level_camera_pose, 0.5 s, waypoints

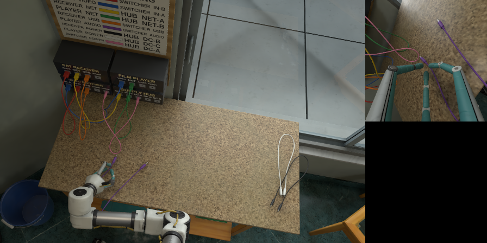R -221 1366 421, 19 73 65, -21 68 -70, 17, tips 0 -15 199, 12 8 200, -13 8 199. Base. Camera 1419, 8 89 44, 100 -8 0
R445842355519573565479568430017t500500500i500500500m500500500 B500500500

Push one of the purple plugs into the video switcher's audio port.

R445843357520573565478568430017t500501500m501500500
